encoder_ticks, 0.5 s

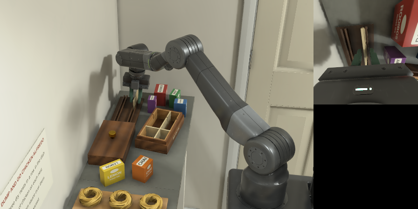R joints 40 69 36 3 72 -132, 586 -512 40, 7 0 -100, -100 -1 -7, 24. Torso joints 511. Base. Camera 236 1139 1051, 13 -84 -52, -99 -16 0
2502,2837,2454,2080,2867,551,24,511,0,0,2048

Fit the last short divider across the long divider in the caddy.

2502,2833,2453,2080,2872,552,0,511,0,0,2048
